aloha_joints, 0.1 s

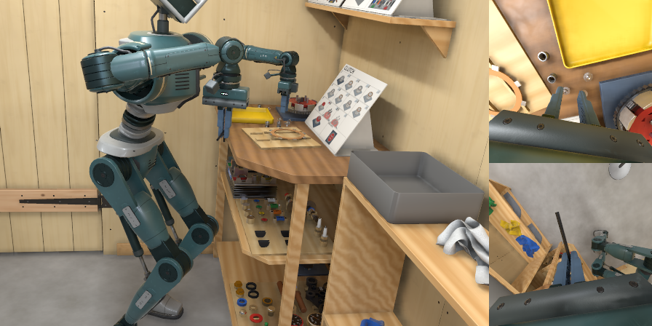R joints 127 74 -111 112 -75 100 -60, 382 -356 1027, 0 0 -100, -99 -13 0, 4. L joints 61 88 -61 108 -91 91 17, 369 453 910, 0 0 -100, 5 100 0, 28. Torso joints 343. Base. Camera 758 -1472 1388, -25 90 -35, 95 30 7
[1.072, 1.529, -1.056, 1.887, -1.582, 1.592, 0.300, 0.26, 2.220, 1.286, -1.931, 1.957, -1.309, 1.753, -1.040, 0.04, 0.343, 0.000, 0.000, 0.000]

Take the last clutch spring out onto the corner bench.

[1.100, 1.534, -1.010, 1.711, -1.572, 1.661, 0.501, 0.26, 2.220, 1.285, -1.931, 1.957, -1.309, 1.754, -1.040, 0.00, 0.343, 0.000, 0.000, 0.000]
